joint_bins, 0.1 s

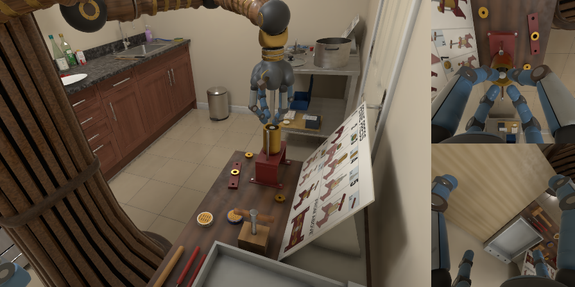R joints -34 100 85 119 79 90 5, 550 -435 368, 0 0 -100, 0 100 0, 195, tips 0 -110 179, 109 0 179, 0 109 179, -109 0 179. L joints 63 91 -99 111 -92 81 -87, 631 350 224, 0 0 -100, -70 -71 0, 27, tips 0 24 179, 22 0 179, 0 -23 179, -23 0 179. Torso joints 430. Camera 809 -354 590, -41 74 -53, 90 43 -10

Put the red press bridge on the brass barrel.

128 128 128 128 128 128 128 255 128 128 128 128 128 128 128 128 128 128 128 128 131 129 128 139 128 128 136 73 128 133 128 133 128 128 128 124 128 124 128 129 128
